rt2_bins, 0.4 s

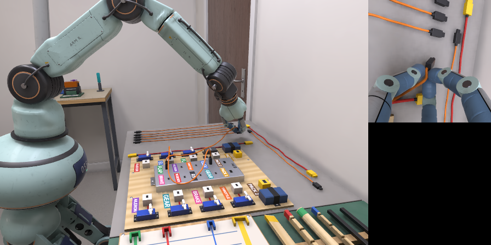R 644 -4 50, 41 38 -83, 89 -35 28, 4, tips 0 -15 151, 6 3 147, -8 4 147. Base. Camera 302 -831 367, 15 94 -31, 98 -17 -4

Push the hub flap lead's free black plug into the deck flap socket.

0 128 128 128 128 128 128 255 128 134 123 133 130 128 128 128 128 128 128 128
